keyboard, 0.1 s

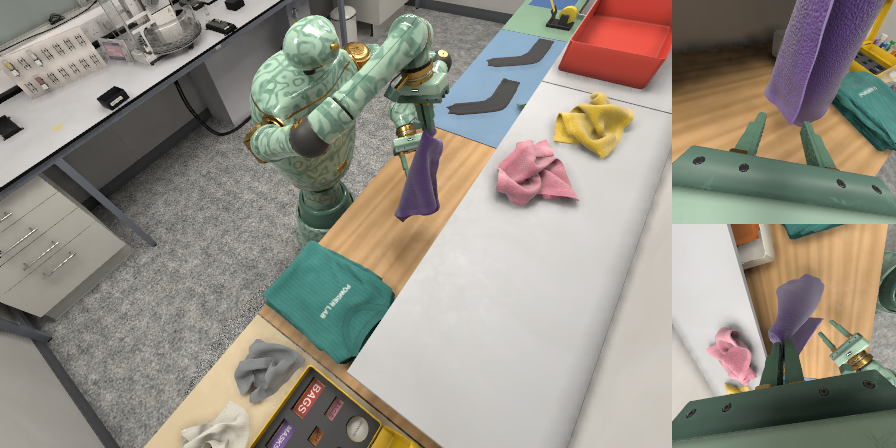R 158 564 657, 24 96 -17, -79 30 53, 5. L 165 851 764, 16 52 -84, -98 0 -19, 48. Base. Camera 1054, -10 82 56, 99 12 0

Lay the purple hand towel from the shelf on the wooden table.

R> x4 L> d1 f5 s11 q2
